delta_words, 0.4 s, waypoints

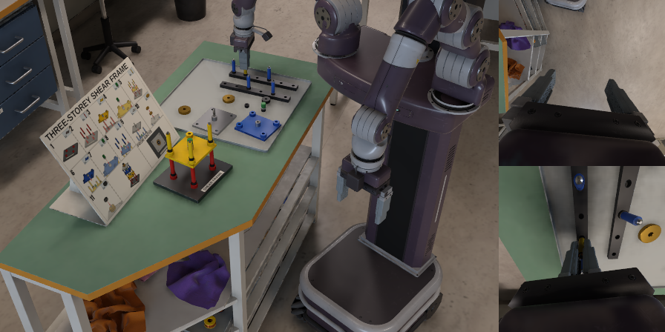R -40 1192 1952, 0 100 0, -26 0 -96, 11. L 228 996 1032, 0 100 0, 71 0 -70, 94. Base. Camera 2031, -1 65 76, 100 2 0

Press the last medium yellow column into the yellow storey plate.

R up 17 near 1 tipaway 0 close 11 L right 0 tipaway 0 B500500500
